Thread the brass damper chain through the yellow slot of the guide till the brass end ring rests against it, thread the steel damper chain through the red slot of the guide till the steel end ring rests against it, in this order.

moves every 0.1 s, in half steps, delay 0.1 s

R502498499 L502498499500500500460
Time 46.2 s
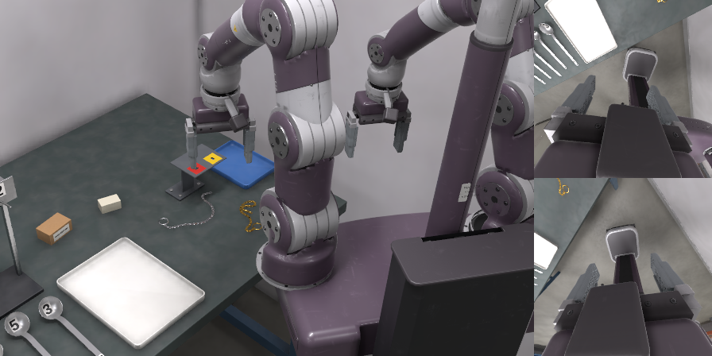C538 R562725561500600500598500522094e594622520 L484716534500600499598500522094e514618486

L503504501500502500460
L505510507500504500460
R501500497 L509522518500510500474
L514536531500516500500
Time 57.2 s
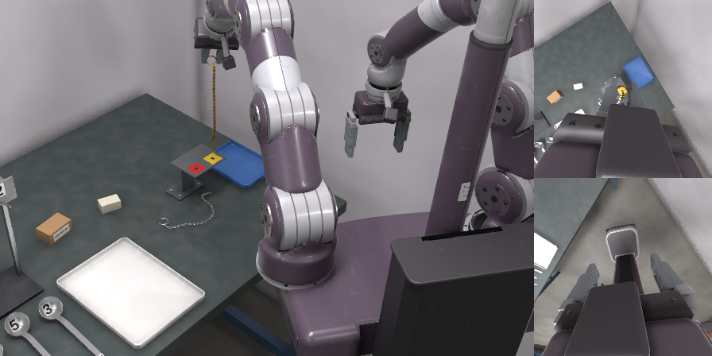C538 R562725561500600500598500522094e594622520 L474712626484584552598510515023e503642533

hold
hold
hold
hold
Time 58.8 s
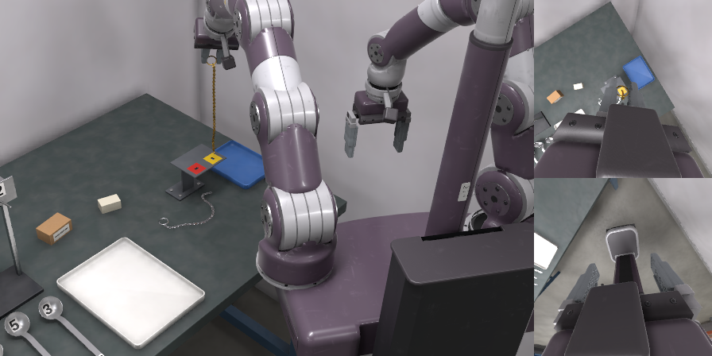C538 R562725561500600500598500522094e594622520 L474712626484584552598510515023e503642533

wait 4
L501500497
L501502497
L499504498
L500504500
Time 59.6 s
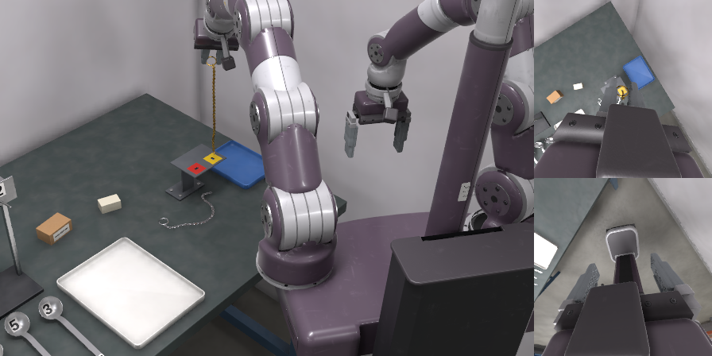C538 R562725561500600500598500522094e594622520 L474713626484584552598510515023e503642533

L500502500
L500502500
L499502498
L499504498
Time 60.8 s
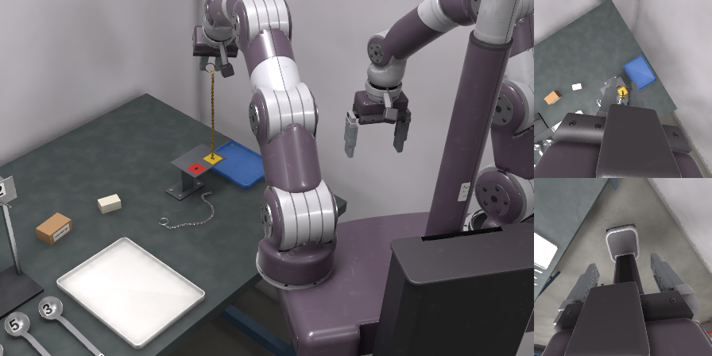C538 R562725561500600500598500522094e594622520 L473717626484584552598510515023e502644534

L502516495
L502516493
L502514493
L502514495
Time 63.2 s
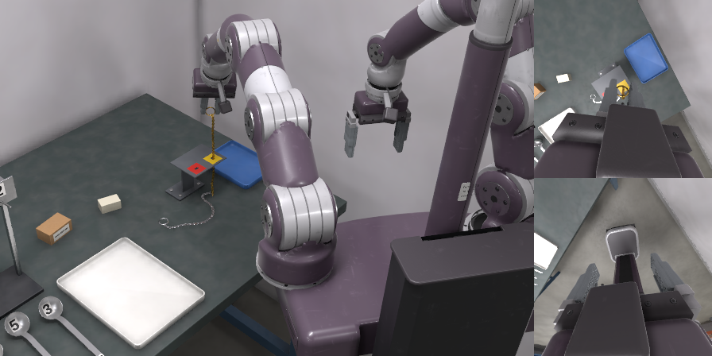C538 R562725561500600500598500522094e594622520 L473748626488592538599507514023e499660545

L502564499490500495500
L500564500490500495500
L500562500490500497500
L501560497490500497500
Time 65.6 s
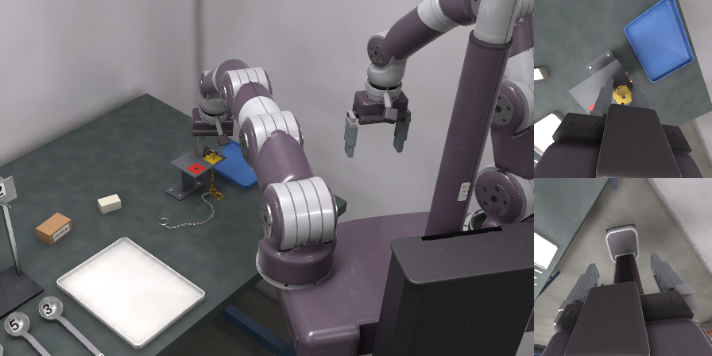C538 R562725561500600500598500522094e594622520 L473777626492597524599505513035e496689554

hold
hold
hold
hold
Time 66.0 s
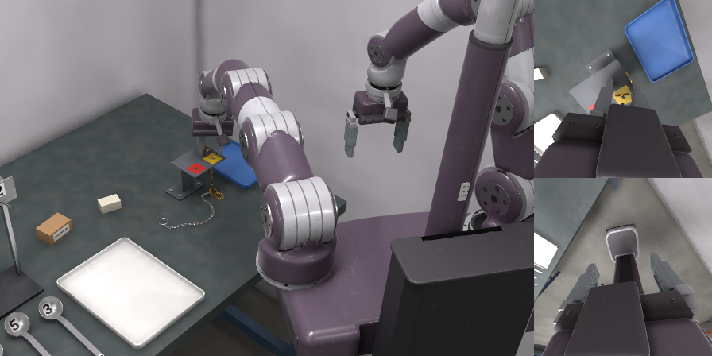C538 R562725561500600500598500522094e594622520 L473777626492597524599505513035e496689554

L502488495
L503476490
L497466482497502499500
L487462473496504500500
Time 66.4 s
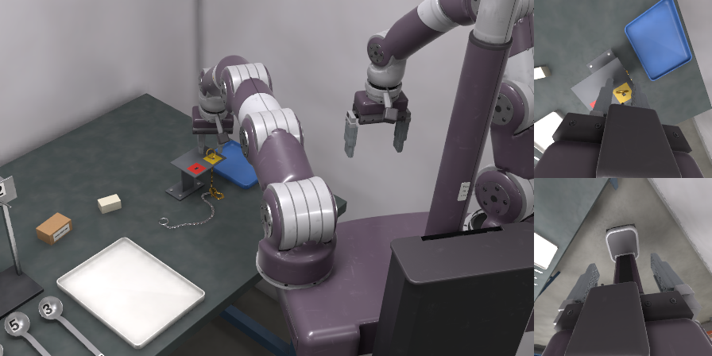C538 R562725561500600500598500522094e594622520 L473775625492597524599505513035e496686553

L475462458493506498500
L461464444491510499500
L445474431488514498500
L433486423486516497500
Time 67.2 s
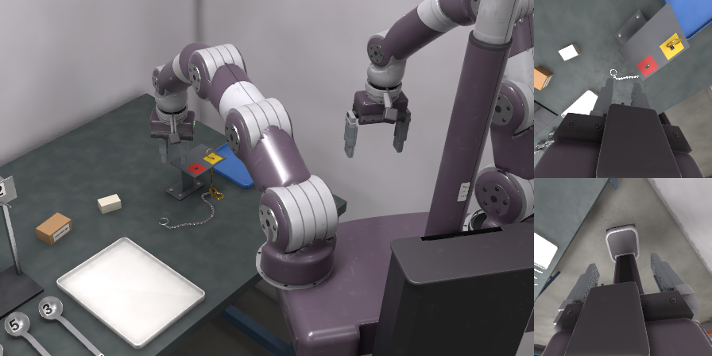C538 R561725561500600500598500522094e594622520 L452767601499600510600501495035e483673544

L469554465493508498500
L481566479494504500500
L493576492
L500580500
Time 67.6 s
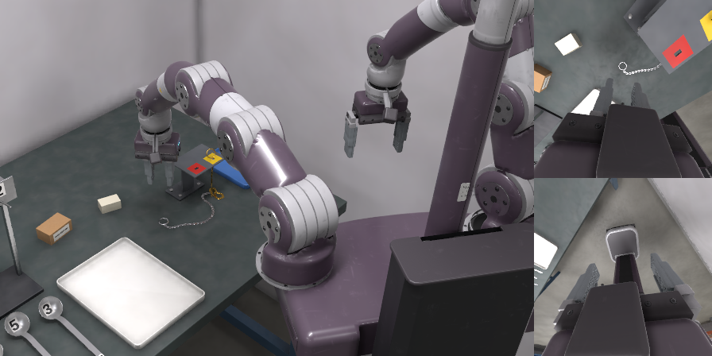C538 R561725561500600500598500522094e594622520 L446780595501600505599499490035e477681544

L503572503
L503556501
L502538499
L504524499
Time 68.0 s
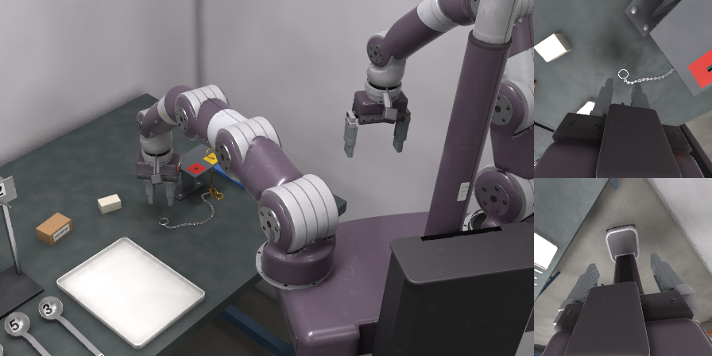C538 R561725561500600500598500522094e594622520 L446794595501600504599499490035e477695545

hold
L502502499
L502498499
hold
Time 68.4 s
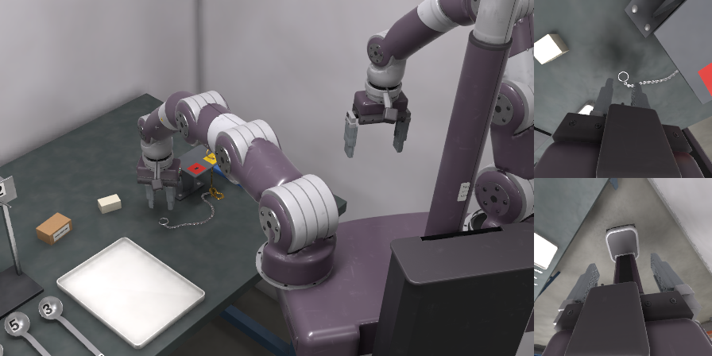C538 R561725561500600500598500522094e594622520 L446796595501600505599500490035e477698545

hold
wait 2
L502500499
L502504499
L504508499
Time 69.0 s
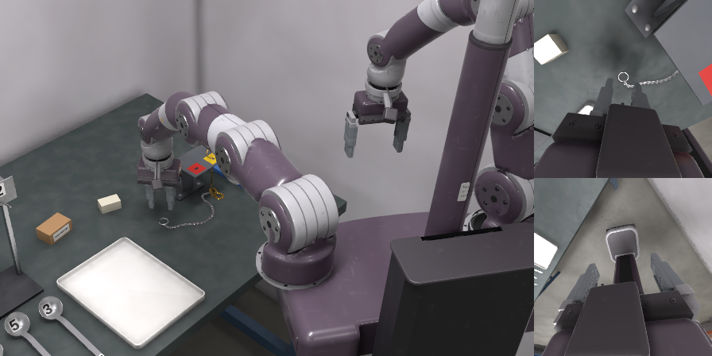C538 R561725561500600500598500522094e594622520 L446797595501600505599500490035e477698545

L502508499
L502508499
L502510499502502499500
L504510500
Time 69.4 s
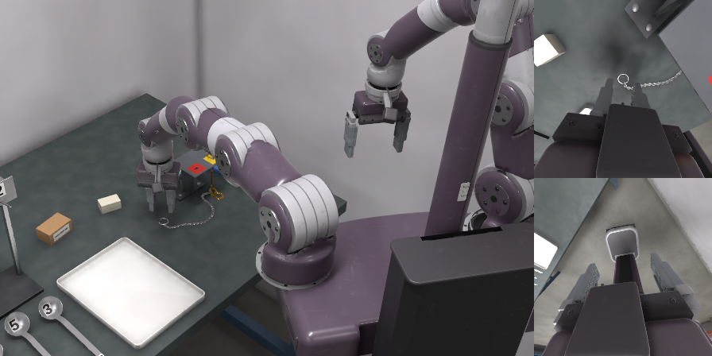C538 R561725561500600500598500522094e594622520 L446799595501600505599500490035e477701545

L502508499
L502508499
L502508499
L504510499
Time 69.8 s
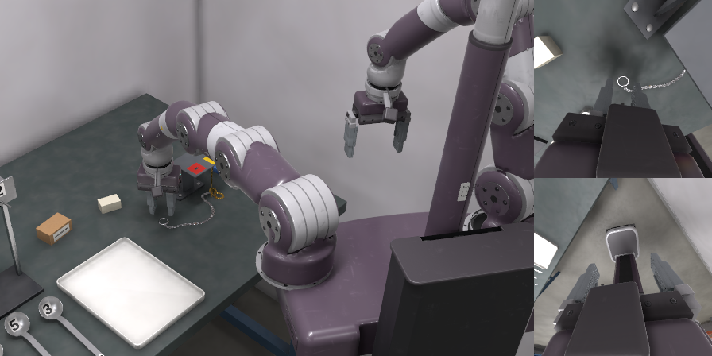C538 R561725561500600500598500522094e594622520 L446801596501600505599499489035e477704545

L504510499
L504510499
L502508499
L504508499
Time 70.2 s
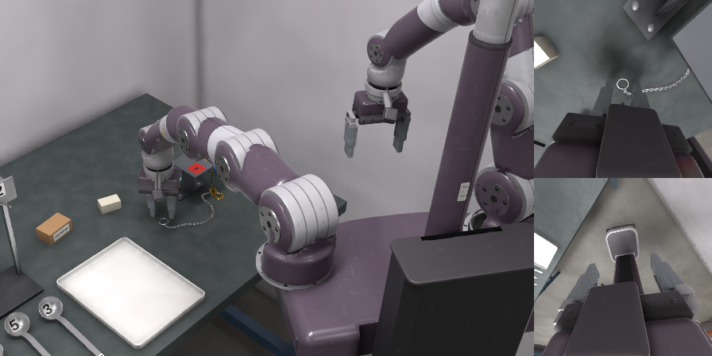C538 R561725561500600500598500522094e594622520 L446804596501600505599499489035e477707545

L502508499
L502510499
L502510499
L502508499
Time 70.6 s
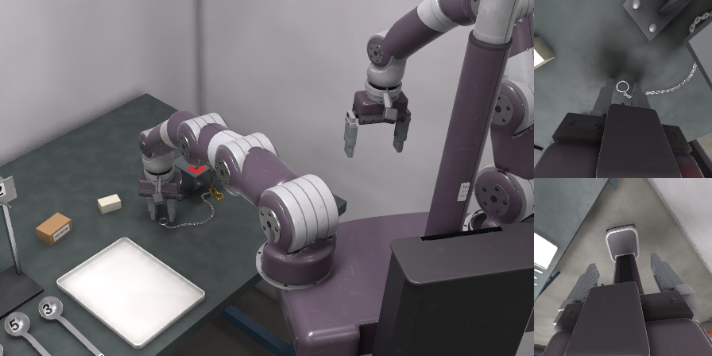C538 R561725561500600500598500522094e594622520 L446807596501600505599499489035e477710545

L504510499
L504508499
L504510499
L502508499
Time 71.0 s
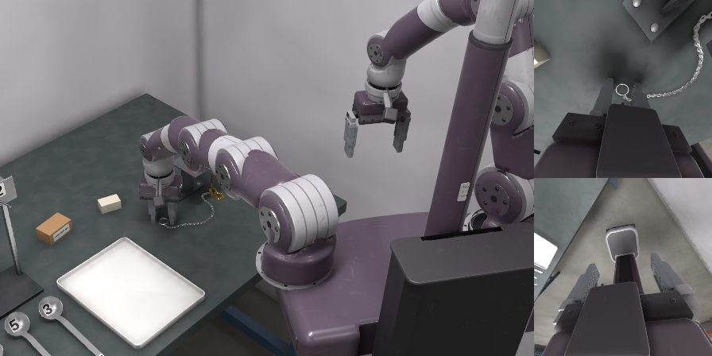C538 R561725561500600500598500522094e594622520 L446809596501600505599499489034e478713544

L502496499
hold
hold
hold
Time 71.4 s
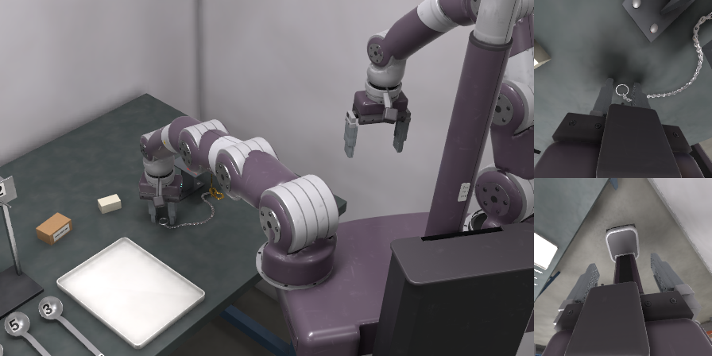C538 R561725562500600500598500522094e594622520 L446809596501600505599499489034e478713544

hold
hold
L501498497501500502489
L502500499501500502465
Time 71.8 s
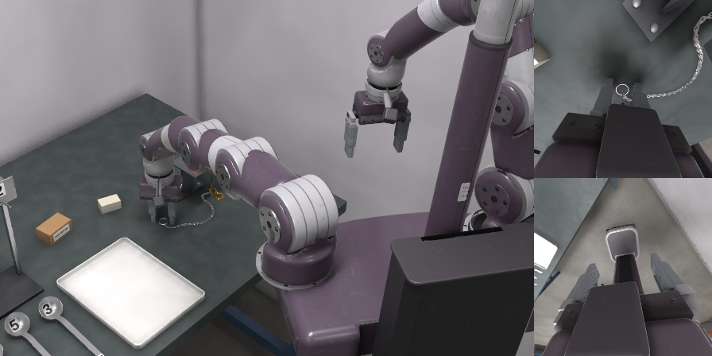C538 R561725561500600500598500522094e594622520 L446809596501600505599500489032e478713544

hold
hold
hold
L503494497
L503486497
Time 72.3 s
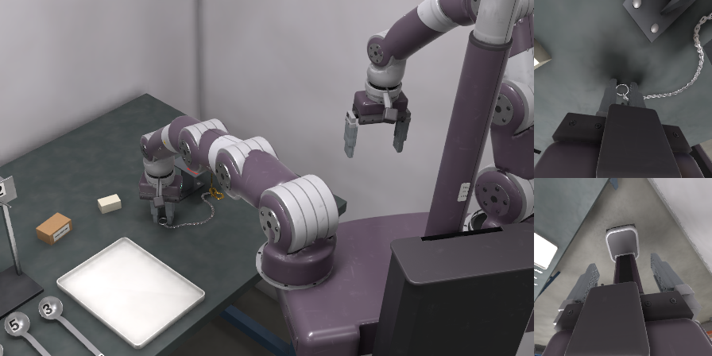C538 R561725561500600500598500522094e594622520 L446809596500600506599500489023e478713544

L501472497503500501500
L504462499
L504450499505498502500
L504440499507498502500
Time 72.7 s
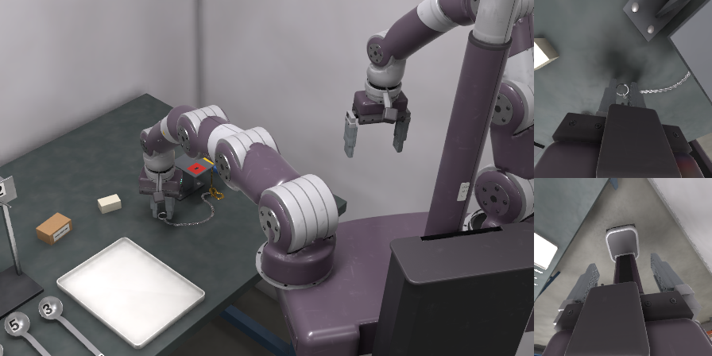C538 R561725561500600500598500522094e594622520 L446803596500600507599501489024e477706545

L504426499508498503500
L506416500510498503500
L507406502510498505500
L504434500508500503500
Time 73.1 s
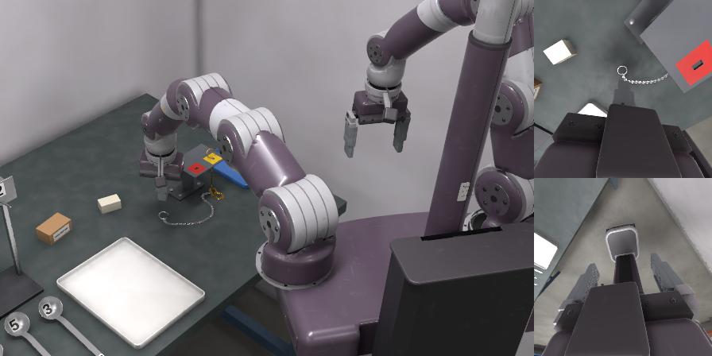C538 R561725561500600500598499522094e594622520 L447788597497599515599505491000e478688544

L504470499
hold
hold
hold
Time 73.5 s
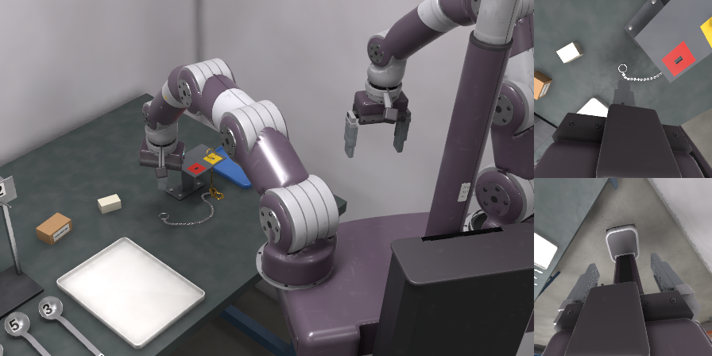C538 R561725561500600500598500522094e594622520 L447782597496598517599506491000e478679543

hold
L503498497500500500535
L502504499499502498500
L499514503
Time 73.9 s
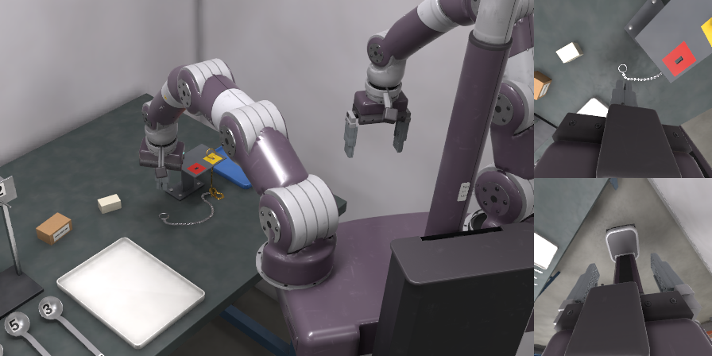C538 R561725561500600500598500522094e594622520 L447782597496598517599506491018e478680543

L498528505499504496500
L498540507498506494500
L499544509500506494500
L498542507500504496500
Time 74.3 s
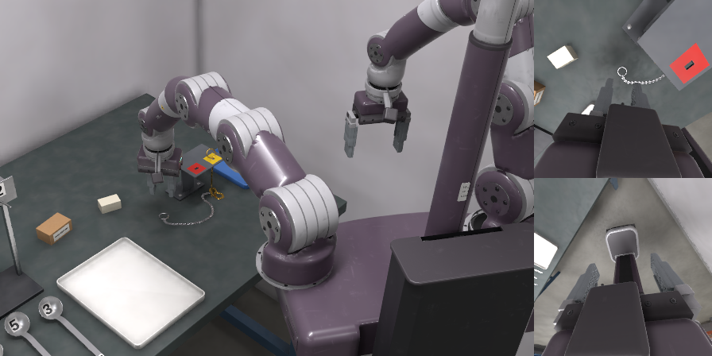C538 R561725561500600500598500522094e594622520 L446789598500599515599502487035e477687544

L500532504
L501522504
L503510501
hold
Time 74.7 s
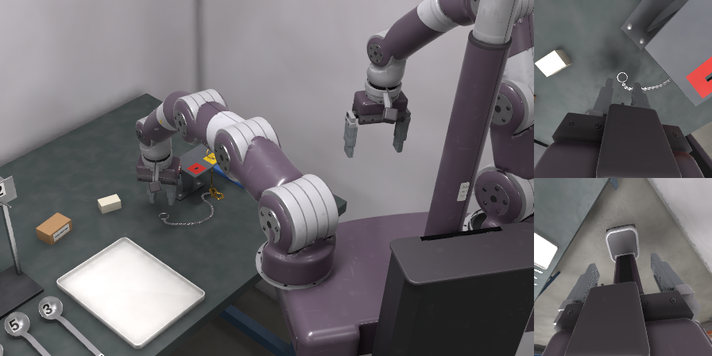C538 R561725561500600500598500522094e594622520 L446796600502599515599500486035e476697544

hold
hold
L502498499
L502500499
L502502499
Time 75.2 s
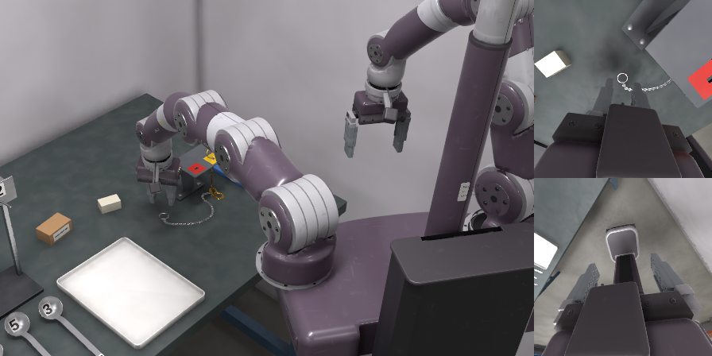C538 R561725561500600500598500522094e594622520 L446796600502599515599500486035e476697544

L503506501
L503508501
L503508501
L502508499
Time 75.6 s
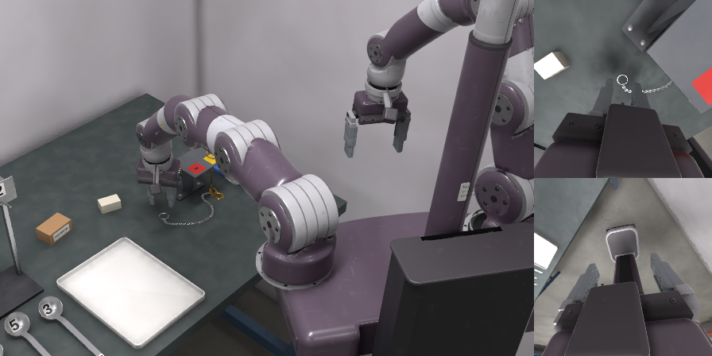C538 R561725561500600500598500522094e594622520 L446798600502599515599500486035e476699545

L502508499
L503508501
L503508501
L503508501
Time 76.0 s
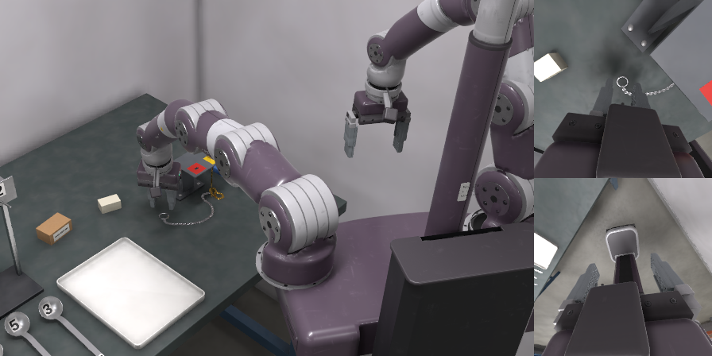C538 R561725561500600500598500522094e594622520 L446800601502599515599500486035e476702545

L503508501
L504508499499502498500
L502508499
L502508499502500499500
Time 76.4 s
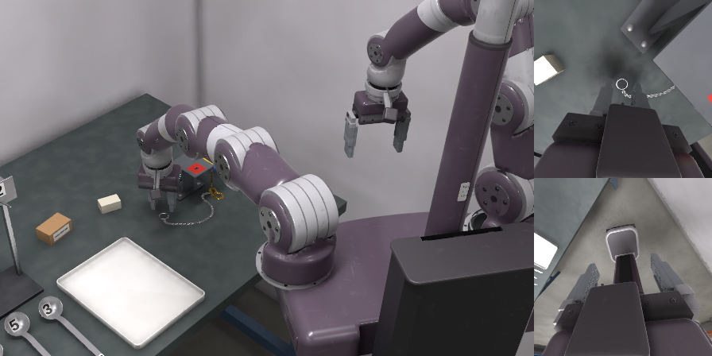C538 R561725561500600500598500522094e594622520 L446802601503599515599499485035e476706545

L503508501
L503508501
L503508501
L503508501
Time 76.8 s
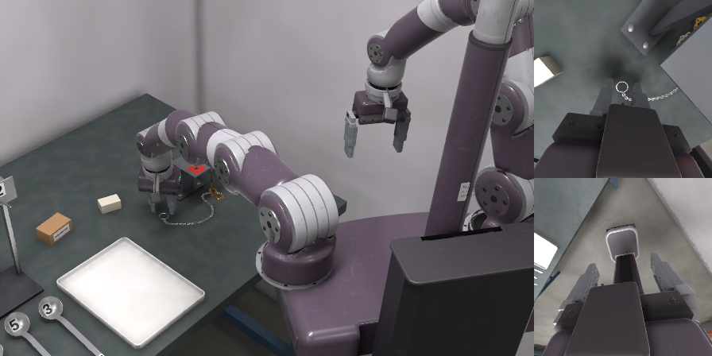C538 R561725561500600500598500522094e594622520 L446805602503599516599499485035e476709544

L503508501
L502508499
L502508499
L504508499
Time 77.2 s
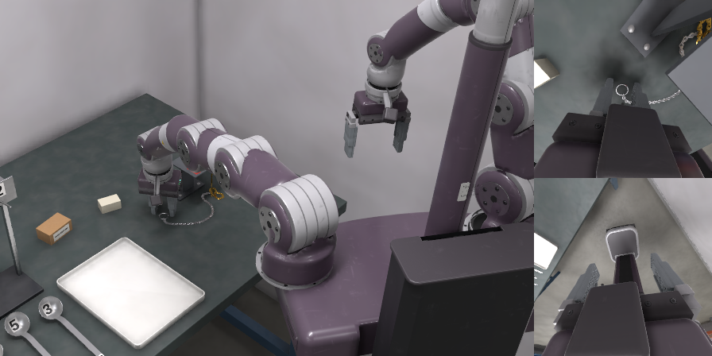C538 R561725561500600500598500522094e594622520 L446807602503599516599499485035e477713544

L504508499
L502508499
L501510497
L501496497
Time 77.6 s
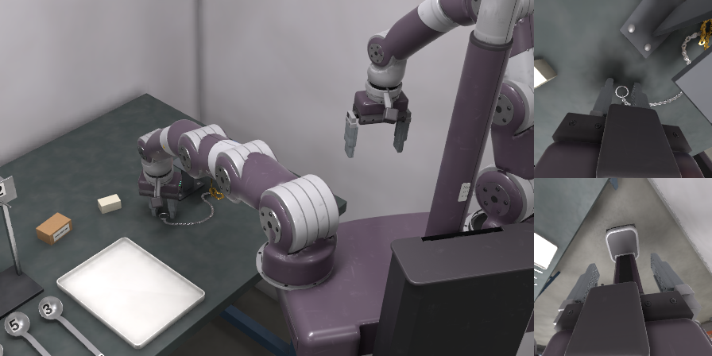C538 R562725561500600500598500522094e594622520 L446808602503599516599500486035e477716543

hold
L502498499
hold
hold
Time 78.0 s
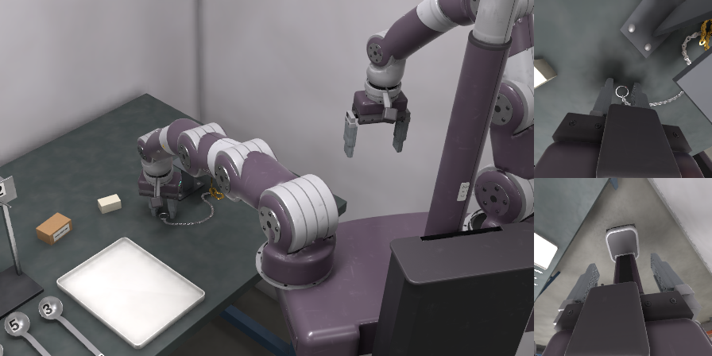C538 R561725562500600500598500522094e594622520 L446808602503599516599499486035e477715544

hold
L502498499500500500489
L502500499500500500465
hold
